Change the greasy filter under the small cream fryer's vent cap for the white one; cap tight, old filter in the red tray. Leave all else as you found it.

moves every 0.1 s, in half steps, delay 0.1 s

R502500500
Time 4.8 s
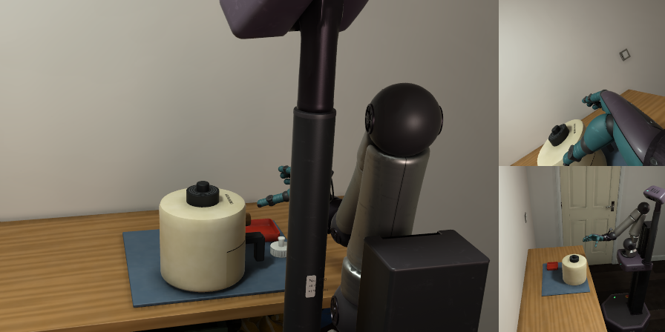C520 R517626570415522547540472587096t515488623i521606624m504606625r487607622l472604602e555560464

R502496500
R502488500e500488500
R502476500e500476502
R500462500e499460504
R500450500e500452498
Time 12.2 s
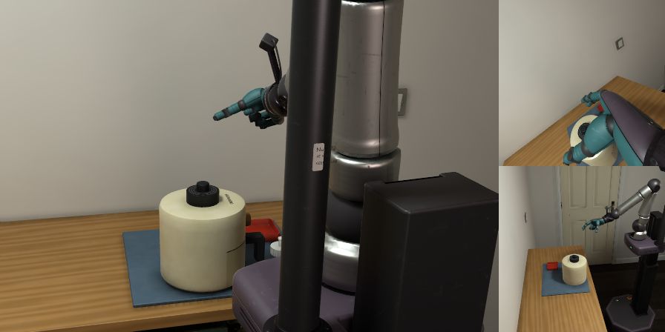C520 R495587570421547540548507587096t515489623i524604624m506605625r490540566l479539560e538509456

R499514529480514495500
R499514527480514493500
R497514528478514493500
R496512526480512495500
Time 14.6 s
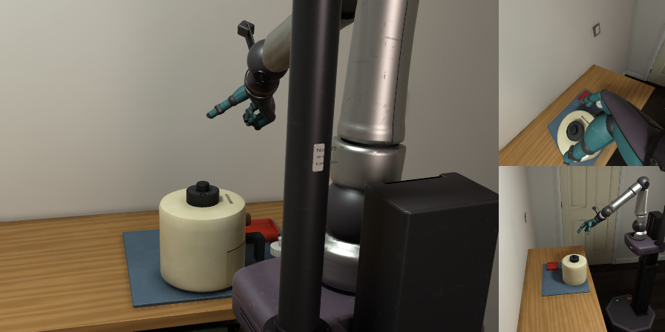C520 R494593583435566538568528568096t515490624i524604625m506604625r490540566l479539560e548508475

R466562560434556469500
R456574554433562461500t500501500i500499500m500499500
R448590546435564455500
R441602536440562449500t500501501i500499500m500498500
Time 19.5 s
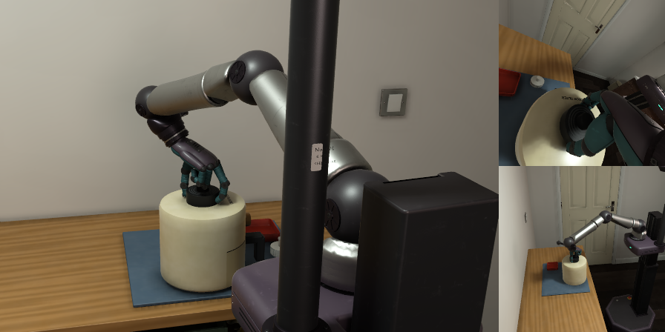C520 R478643597500600500597500477069t516504625i523588625m506587625r490541558l479540553e507561540

R502498500500364500500t499525498r500501499l500501499
R501498498500362500500e560408460
R501498498500362500500
R503498497500362500500t501526498r499501499l500501499
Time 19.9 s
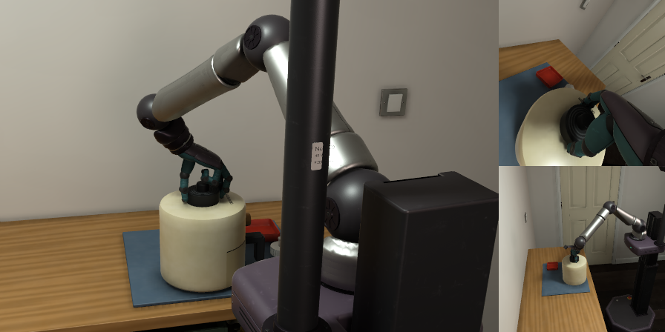C520 R478643598500600500581500558069t514503625i523587625m506587625r490542557l478541551e517541532

R503498497500364500500e584440475
R503500495500364500500
R503500495499368502500
R503500495499376502500
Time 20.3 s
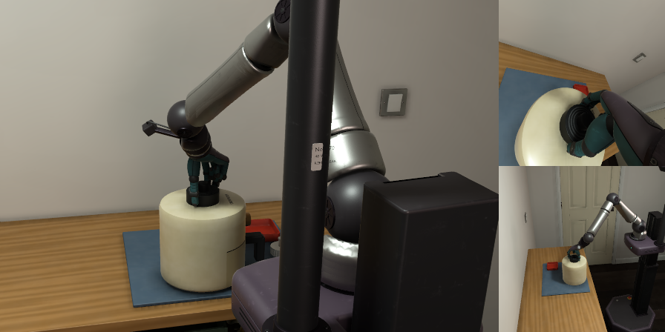C520 R478643598501600500526500597069t515503625i524587625m506587625r490542556l478542551e527534529

R503502495499384502500e612510526
R503502495500394502500e631538545
R503502495499404502500
R503502497499412502500
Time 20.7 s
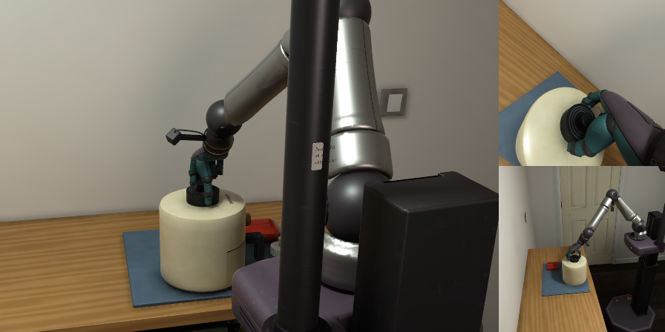C520 R478643597501600500458500591068t514505625i524588625m506588625r490542556l478542551e544533531

R503502497498414500500t502523499i499486500m500484498r500501500
R504500499498412500500e647668566
R506500499496410501500
R506500499497402503500
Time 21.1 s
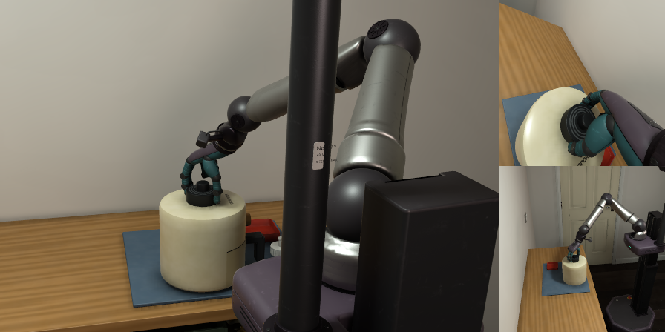C520 R477643597502600502416500553069t513504625i523588625m506588625r490543556l478542551e573558543

R506500499496392501500
R505500497496380501500e481648546
R505500497496370499500
R505500497494364500500
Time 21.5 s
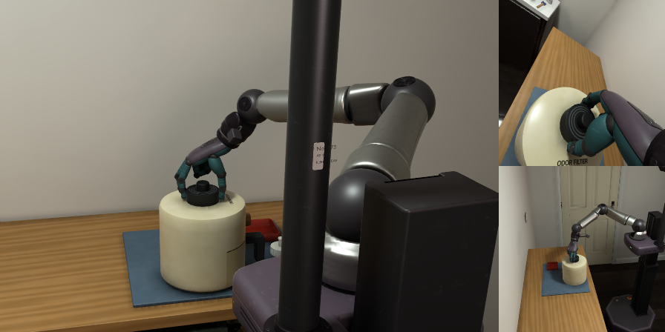C520 R478642597501600502400501504069t515505625i523588625m506588625r490543556l478542551e577578549

R505500497496362499500e358558542
R505500497496362499500
R505500497498362499500
R505500497498386499500t500512500i499493500m500492499
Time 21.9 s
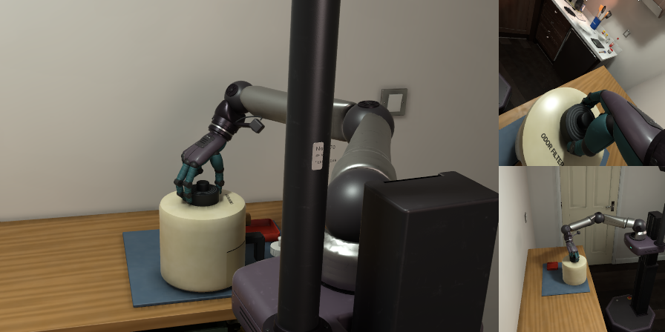C520 R478642597500600502426501433068t515505625i523588625m506588625r490543556l478542551e558589556

R505498497497428497500t501500500i501500500m500499500
Rt500498500i500502500m500502500
R506498499t500496500i500504500m500504500
Rt500494500i500508500m500508500r500499502l500499501
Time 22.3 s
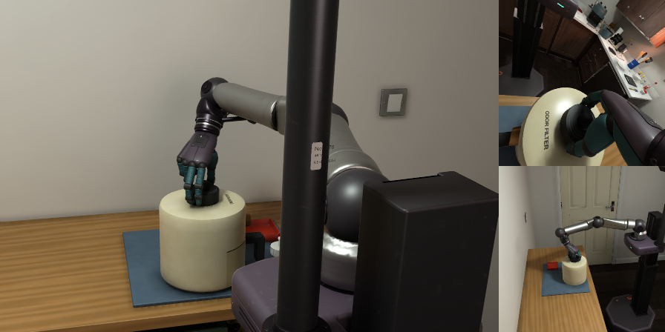C520 R478642597500600500468500405072t515503625i524590625m506589625r490543556l478542551e539589557

R503498497500500500500m501508500r500500504l501497503
Rt500498500i500503500m501505500r500499504l500499504
Rm500501500r500498506l501499503
R501498498500508500500m500499500r500498505l501499506
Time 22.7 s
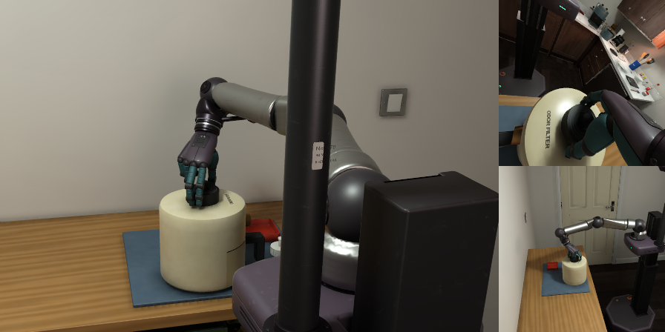C520 R478642597500600500469500405085t515497625i524597625m506598625r490542559l478540553e539589557

R502498500500544500500r500499504e550510504
R502498500500586500500
R504498499500620500500r500500502
R503496497500636502500
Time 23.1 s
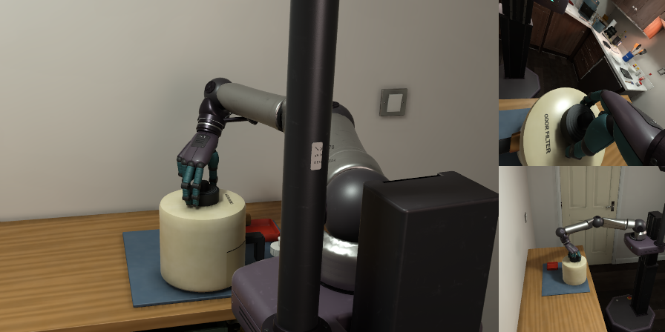C520 R478643598501600500451501413084t515497625i524596625m506597625r490541565l479539559e546590557

R503496495500642502500e657468467
R501498496501642504500
R501496496501636504500
R499498496501628504500e559386454
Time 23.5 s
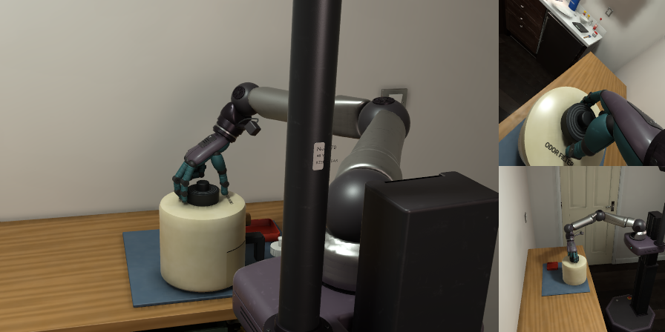C520 R478642598502600500404502472084t515498625i524596625m506597625r490540566l479539559e571585552

R501498496501618504500
R499500494501608504500
R499500496500600502500e421332448
R499500496500594502500
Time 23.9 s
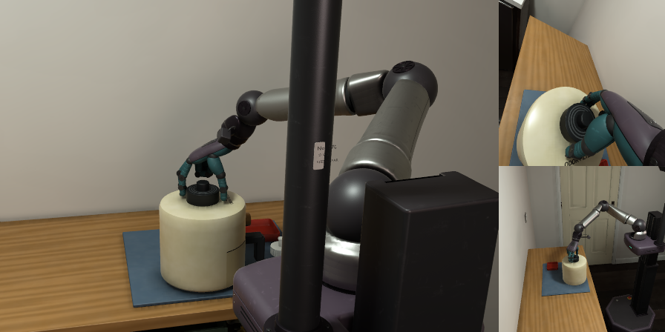C520 R478642597501600500412501547084t515498625i524596625m506597625r490540566l479539559e572556543

R501498498500590502500
R501494498502588501500e342378430
R501492498502594501500
R502492500502602500500
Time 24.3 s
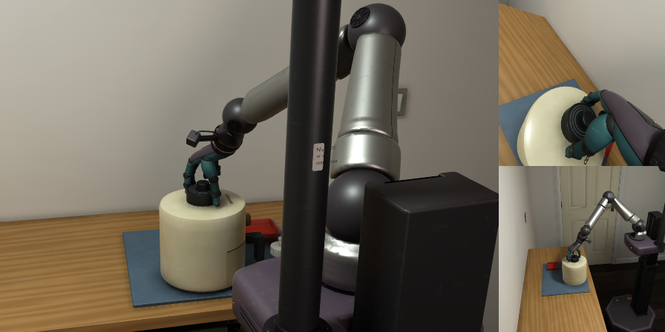C520 R478643597501600499441501581084t515498625i524596625m506597625r490540566l479539559e554538535

R502494501502614500500e383478470
R502496501502624500500
R502498501502634500500
R502498500502638500500e405544518
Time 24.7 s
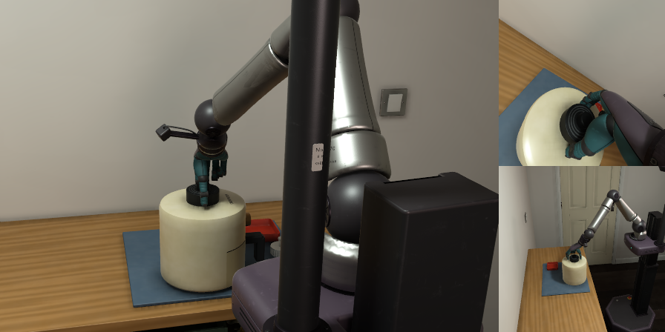C520 R478642597500600499498501600084t515498625i524596625m506597625r490540566l479539559e534532528

R501500498500642498500
R503502495500642498500
R502502493498642499500e421588540
R502502491498642499500
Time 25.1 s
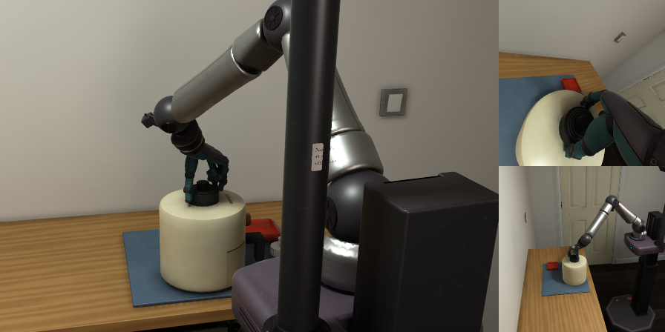C520 R478641598499600501569500572084t515498625i524596625m506597625r490540566l479539559e519539531

R502502491496642501500
R502504493496642501500e453618549
R502504493496632501500t500504500i500495500m500495500
R502502493496598499500
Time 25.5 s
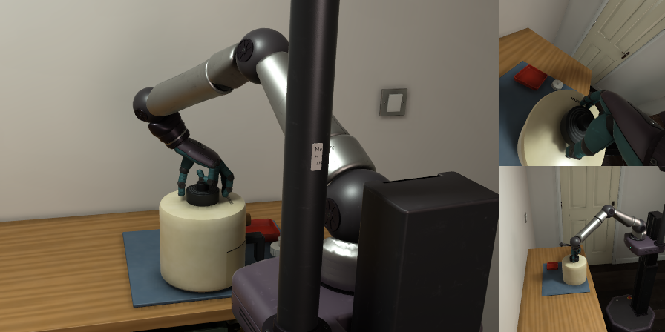C520 R478641598500600502600500500084t515498625i524596625m506597625r490540566l479539559e509555538

R503502495498558499500i500495500m500495500
R503500495498526500500t500503500i500495500m500495500
Rt500503500i500494500m500495500
Rt500503500i500499500m500495500
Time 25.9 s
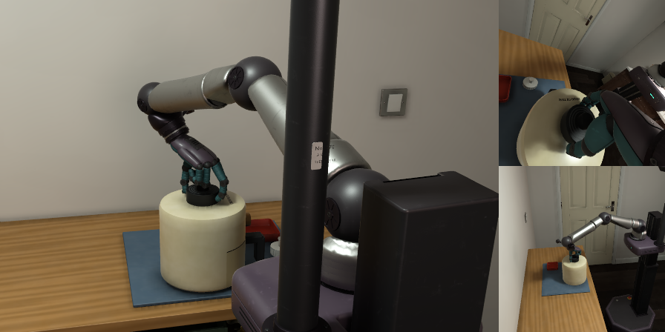C520 R478642598501600500590500457074t515502625i524590625m506591625r490540566l479539559e506566542

Rt500501500i500499500m500499500
Rt501511500i500494500m500495499r500500498l500501499
R502498500500498500500t501521499i499488500m500490499r500500497l500500498
R504498499500472500500t501527498i499486500m500487498l501500497
R504498499500428500500r500500497l501501497e511444479
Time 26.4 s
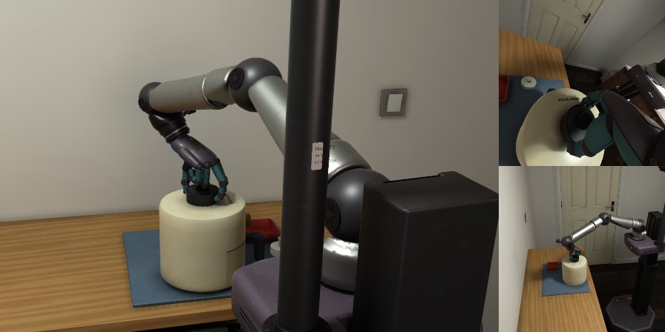C520 R478642598500600500590500456070t515504625i524588625m506589625r490540564l479539558e506566542

R504498499500388500500t501527497i499484499m500485498r500500497l501501497
R503498497500366500500
R503498497500360500500r500500497l500500498e547394457
R503498497500360500500l500500498
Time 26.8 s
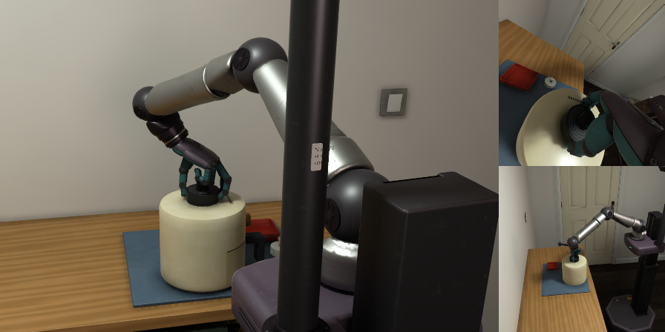C520 R478642598500600500600500505068t514505624i524587625m506588625r490540561l479540555e509554538

R503498497500360500500
R503498497500358500500t503528498r500501497l500501498e580422465
R503498497500358500500
R503498497500358500500
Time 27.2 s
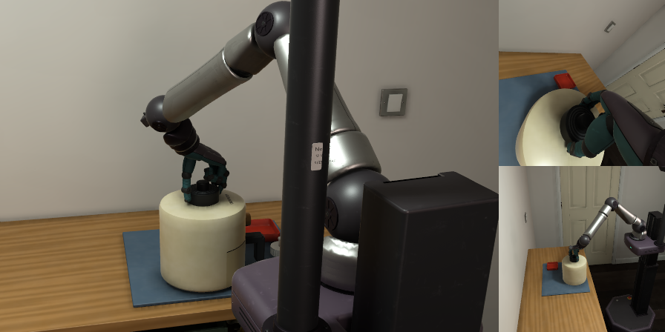C520 R478642598500600500566500575068t515504624i524587625m506587625r490541558l479540553e519539531

R503498497500366502500e595464491
R503498497499374502500t500529498i498486500m500488499r500501499l500501499
R503500497499384502500e609504522
R503500497499394502500e621530538
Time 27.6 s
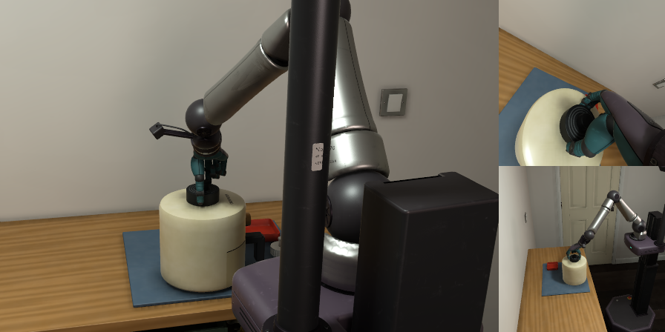C520 R478642598501600500493500600068t516504625i524587625m506587625r490541557l478541551e534531528

R504500499500406502500t500527497m500486498r499501499
R504502499499412502500e652594565
R504500501498414500500
R504500501498412500500
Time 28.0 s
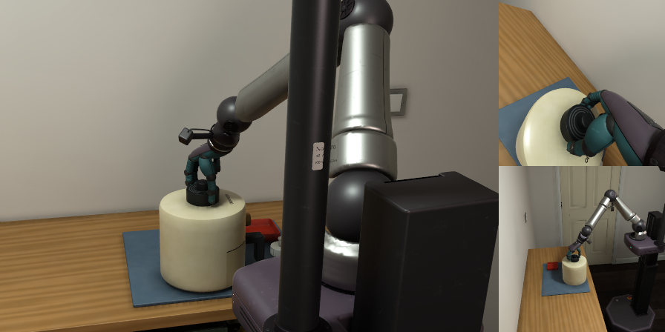C520 R477642597501600501440500580068t515505625i524588625m506588625r490543556l478542551e554537534

R504498501499410502500e625676561
R504498501497404503500
R504498501496394501500
R504498501496382501500
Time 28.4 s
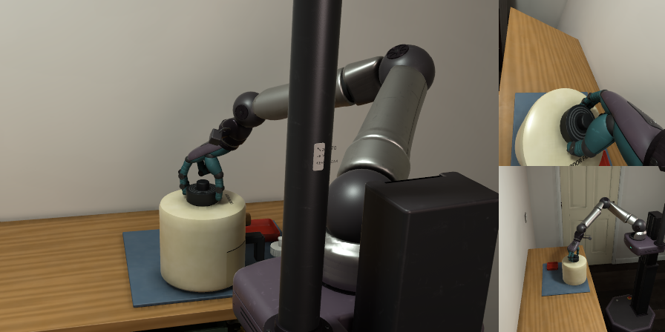C520 R477641597501600502408500540068t515504624i524587625m506588625r490543556l478542551e576563545

R504498501496370499500e438628551
R504498501496362499500
R504498501496358499500
R504498499498358499500t498527498
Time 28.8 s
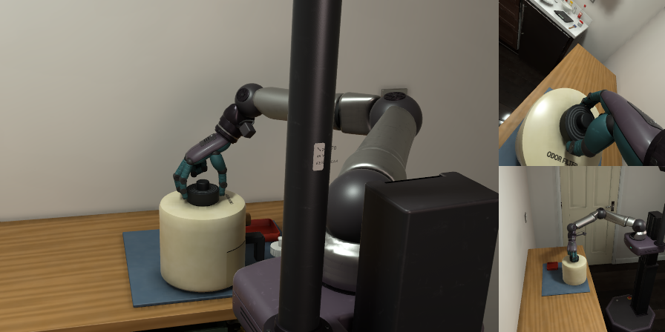C520 R478641597500600501404501471068t517505624i524588626m506588625r489543556l478542551e571585552

R504498499498358499500e317518519
R504496499498378499500
R504492499498422499500t497527497i499484499
R504490499498462499500
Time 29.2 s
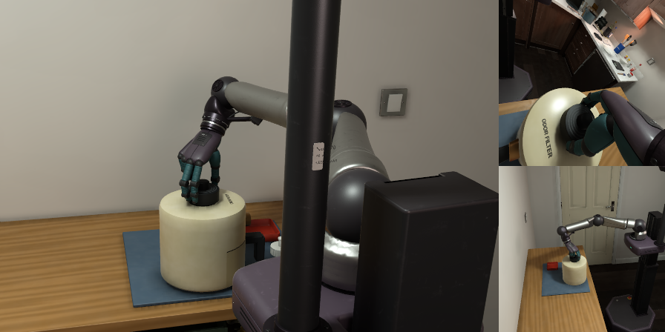C520 R478641598499600501454500411068t517505625i524588626m506588625r490543556l478542551e545589557

R504492499
hold
hold
R503498495500502498500t502527498
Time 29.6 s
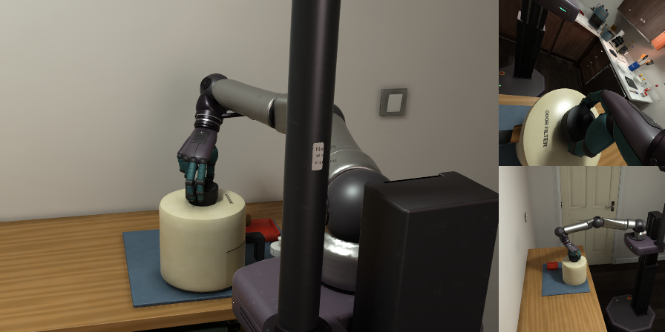C520 R478640598499600500469500405068t513505624i525587625m507588625r489543556l478542551e538589556

hold
R503498497
Rt504527498
hold
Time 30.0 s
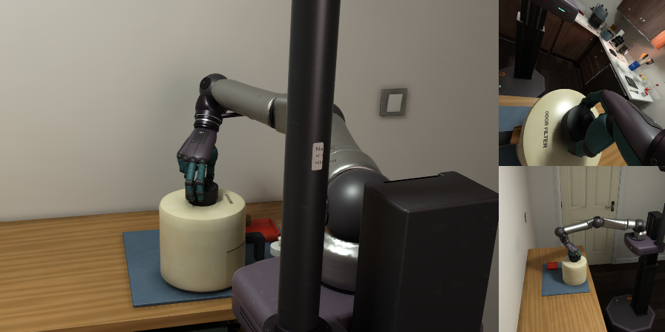C520 R478640598500600500469500405068t513505624i525586625m507588625r489543556l478542551e538589556

R501488498
R499466496500504500500
R483442490500510500500
R455428478500520500500
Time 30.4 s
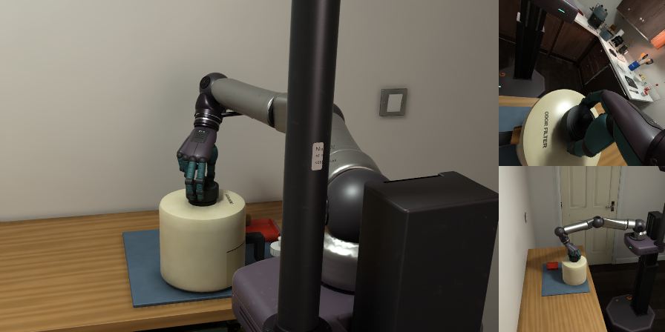C520 R478639598500600500468500405068t515504625i525586625m507588625r490543556l478542551e538588556

R421434464500530500500e482476494
R393458453500536500500e478488493
R380486448500542500500e476500496
R378510448500546502500e481508499
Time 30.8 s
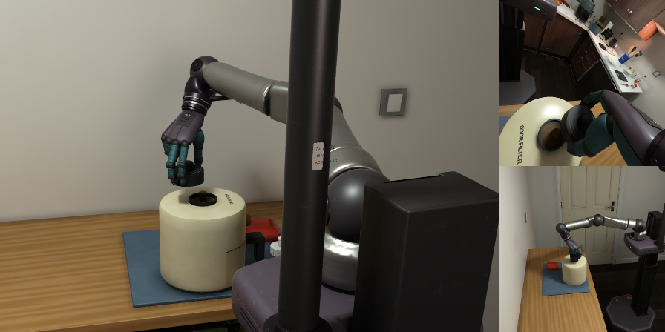C520 R467629593500600500455500411068t515504625i525586625m507588625r489543556l478542551e536583556

R384526449500550502500e488512501
R396538454500550502500e492518502
R407548457500550502500
R414554462500550502500
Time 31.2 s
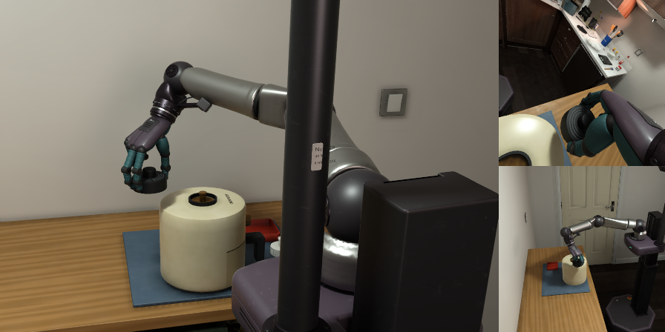C520 R447632585501600500433501426068t515504625i525586625m506588625r489543556l478542551e533585555

R421560464500552502500
R426564467500552502500
R430570468500552502500
R433578471500550502500
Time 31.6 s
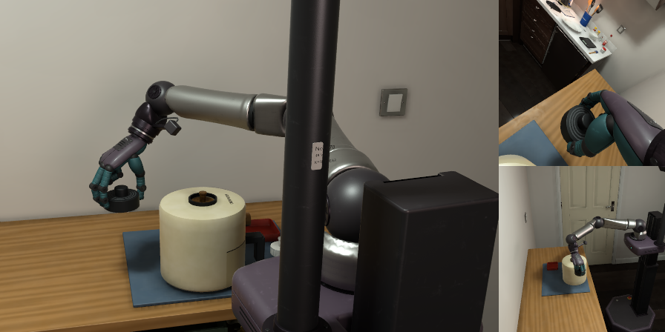C520 R433641580501600500414501448068t515504625i525586625m506588625r489543556l478542551e532587556

R437588472502550501500e481522499
R442598473502550501500
R446610474502550501500
R451622477500548502500
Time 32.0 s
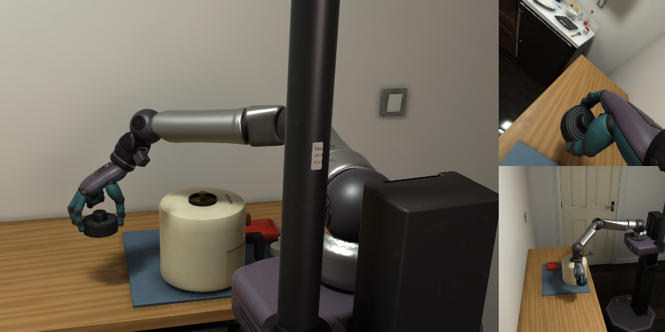C520 R422655575501600500403501475068t515504625i525586625m506588625r489543556l478542551e529589555

R461630483500546502500
R472634486500540502500e454536489
R483622492502534501500e458534488
R495600495502524501500e465534490
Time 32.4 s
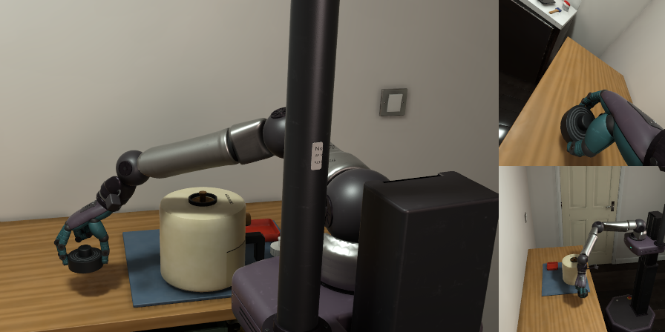C520 R414676572500600499400500501068t515504625i525586625m506588625r489543556l478542551e522593554

R499572496502516500500t503528497i497486499e475530492
R501548498e484526494
R504530499t501516500i499492500m500492499e491520496
Rt499501500i501499500m500499500
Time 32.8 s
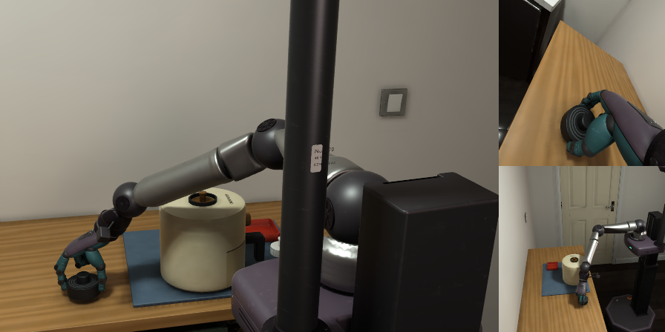C520 R413690572500600500401500513068t516505625i524587625m506588625r489543556l478542551e517598552

Rt499498500i501502500m500502500
Rt499496500i500504500m500504500
Rt499492500i500511500m500510500r500499502l500499501
Rt500491500i500511500m500510500r500499504l500498504
